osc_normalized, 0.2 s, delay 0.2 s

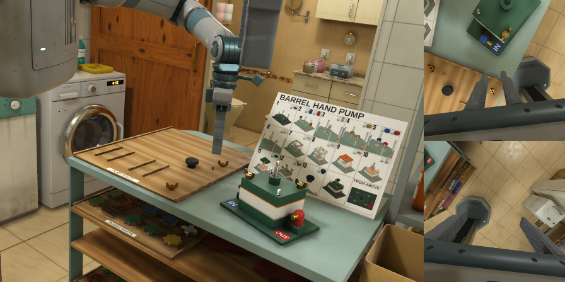R 435 -289 497, 0 0 -100, 0 -100 0, 128. L 418 344 164, 1 0 -100, -2 -100 0, 32. Camera 411 -687 530, -1 95 -32, 99 5 11

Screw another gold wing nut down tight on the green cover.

[0.000, 0.000, 0.000, 0.000, 0.000, 0.000, -1.00, -0.200, 0.060, -0.122, 0.005, -0.006, 0.301, 0.50]
